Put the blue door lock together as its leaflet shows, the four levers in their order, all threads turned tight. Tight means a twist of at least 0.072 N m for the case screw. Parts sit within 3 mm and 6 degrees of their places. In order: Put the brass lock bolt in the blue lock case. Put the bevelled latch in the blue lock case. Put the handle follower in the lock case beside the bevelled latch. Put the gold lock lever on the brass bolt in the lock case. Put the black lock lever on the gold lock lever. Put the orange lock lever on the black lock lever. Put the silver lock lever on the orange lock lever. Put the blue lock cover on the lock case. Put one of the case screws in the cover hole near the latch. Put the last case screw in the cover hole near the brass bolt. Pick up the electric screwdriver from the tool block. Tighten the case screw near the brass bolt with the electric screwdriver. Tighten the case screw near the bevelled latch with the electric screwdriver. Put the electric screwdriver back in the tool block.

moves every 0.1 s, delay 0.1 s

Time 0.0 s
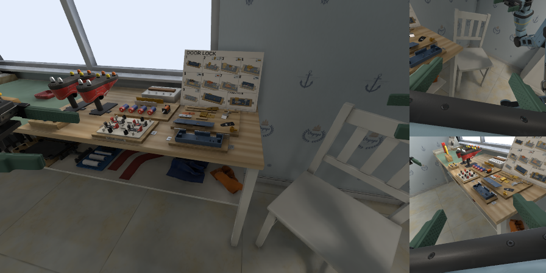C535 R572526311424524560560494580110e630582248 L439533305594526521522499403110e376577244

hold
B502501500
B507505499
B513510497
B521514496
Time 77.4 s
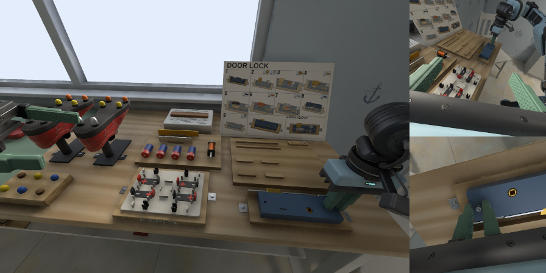C535 R571584304500600500400500509016e635528262 L439533305594526521522499403110e376577244

R509486538510500498500
R514492555518500497500
R516496563526499496503
R517498565525499495500
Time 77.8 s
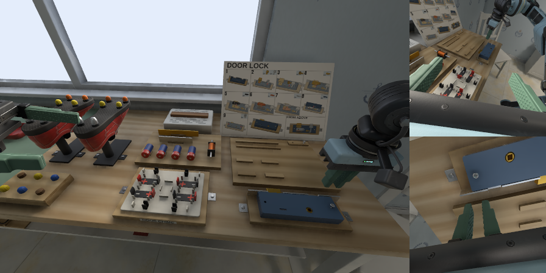C535 R574578318502599514400501509016e634524263 L439533305594526521522499403110e376577244

R516499563517500496500
R514501556505500499500e485488521
R513502546493500501503e479487528
R511503538485500502500
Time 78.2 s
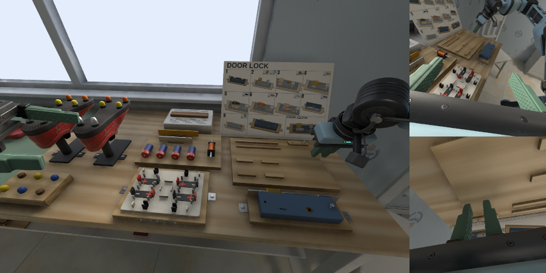C535 R581578344507593537400504509019e630521269 L439533305594526521522499403110e376577244

R509503534481500503500
R508503532482500503500
R508502530485500503500
R508502528488500503500
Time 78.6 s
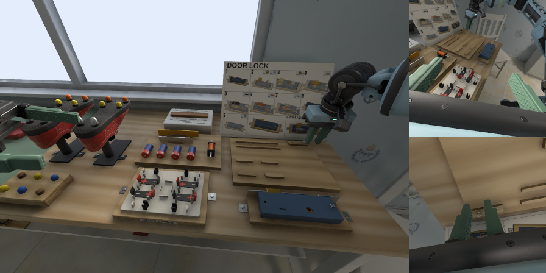C535 R585579359503599512400502508022e617516284 L439533305594526521522499403110e376577244

R506506523493500502500
R504511517
R503508510
hold
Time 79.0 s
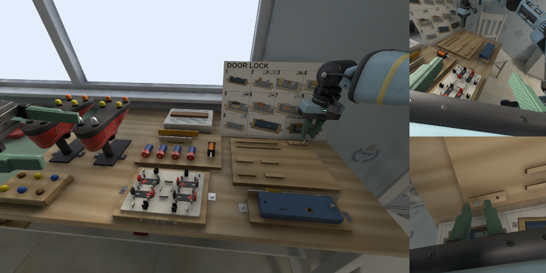C535 R587582369500600500400500508022e605519295 L439533305594526521522499403110e376577243

R501500500500500500500
R501500500
hold
hold
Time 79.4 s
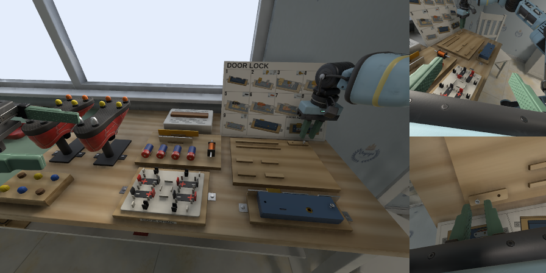C535 R588583370500600500400500508022e604519295 L439533305594526521522499403110e376577244

R500506500500501499495
R501512500500501499494
R501515500500500500500
R501513499
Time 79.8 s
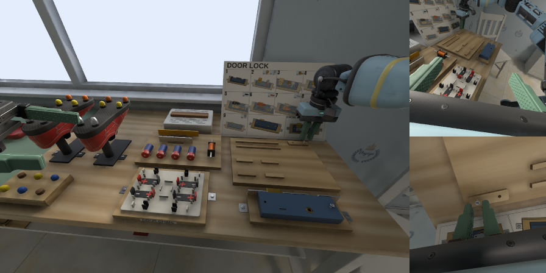C535 R587585370501600500400501508016e604520296 L439533305594526521522499403110e376577244

R500508499
hold
hold
R500499501500500500484
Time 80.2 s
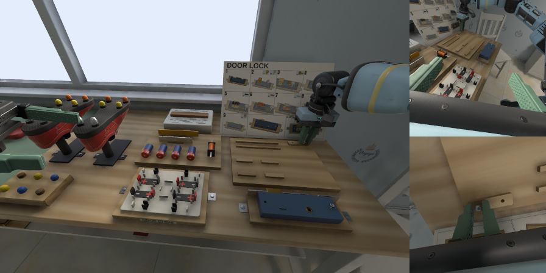C535 R588589370500600500400500508016e604521296 L439533305594526521522499403110e376577244

hold
hold
hold
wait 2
R500490499
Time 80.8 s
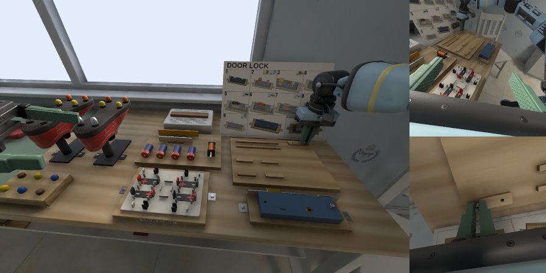C535 R588588370500600500400500508008e604521296 L439533305594526521522499403110e376577244

R499479499
R495470495
R490470490501500500500
R484480483505500499500e518488483
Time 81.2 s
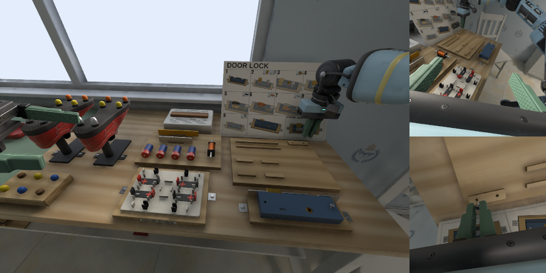C535 R586579369500600500400500508008e604518295 L439533305594526521522499403110e376577243

R478493476509500499500
R474500473513500499500
R473501473516500499500
R471500473517500500500
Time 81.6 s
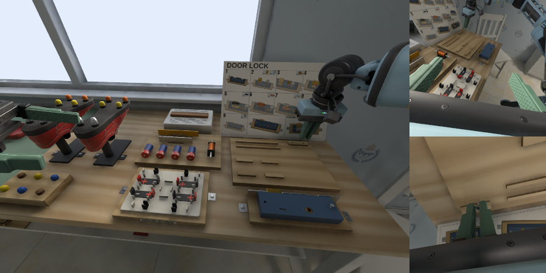C535 R577576359502599516400501508008e614513286 L439533305594526521522499403110e376577244

R470500472517500500500
R467500468515499501500e514503485
R464501464511499503500
R461501459502499504500
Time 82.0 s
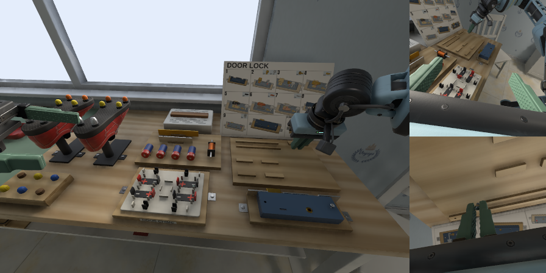C535 R563576346502592539400498508008e622513277 L439533305594526521522499403110e376577244

R460502455491499504500
R460503452482499502500
R461503451476500501500
R462502451476500499500e470486521
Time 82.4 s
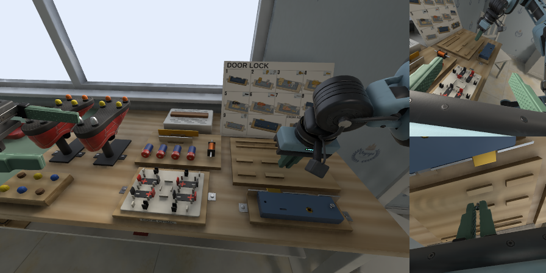C535 R547576326498597525400496507008e618508279 L439533305594526521522499403110e376577244

R463502453480500498500
R470505462486500498500
R480510477
R490510489497500500500
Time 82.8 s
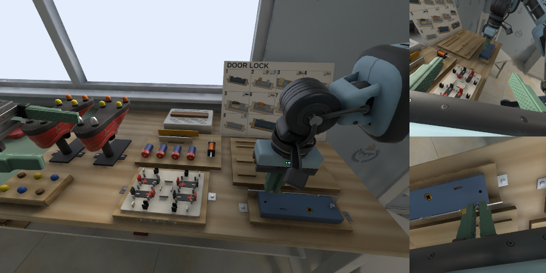C535 R534578309501600501400501509008e606503286 L439533305594526521522499403110e376577244

R497506496
hold
hold
hold
R500501501
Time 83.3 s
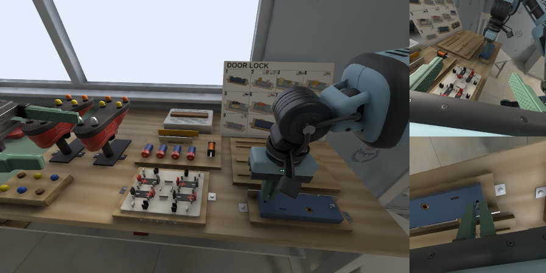C535 R532580307500600500400500509008e603502288 L439533305594526521522499403110e376577244

R500503501
R501505500
R501506500
R500506500
